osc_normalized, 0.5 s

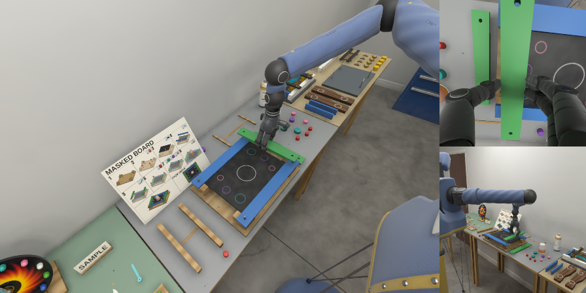R 604 -422 1020, 1 0 -100, 13 99 0, 44, tips 0 -33 176, 15 33 178, -15 34 178. Base. Camera 375 257 1773, 41 -53 -74, -83 -55 -7

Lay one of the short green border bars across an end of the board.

[0.118, 0.760, -0.002, 0.000, 0.004, -0.023, 0.62, 0.000, 0.000, 0.000, 0.000, 0.000, 0.000, 0.000, 0.000, 0.000, 0.000, 0.000, 0.000]
